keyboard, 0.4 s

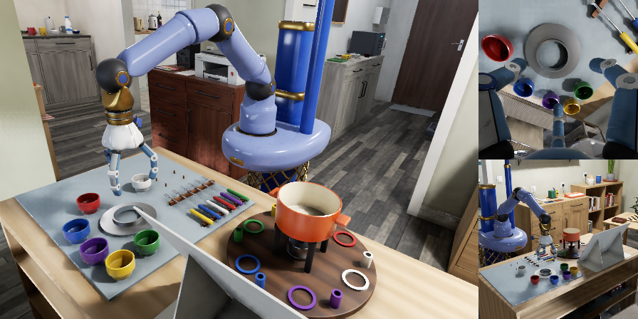R -258 389 667, 1 100 0, 82 -1 -58, 100, tips 0 -58 146, 50 29 147, -50 29 147. Base. Camera 531, 2 44 90, 100 -6 0

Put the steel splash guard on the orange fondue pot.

> a9 f57 w3 e3
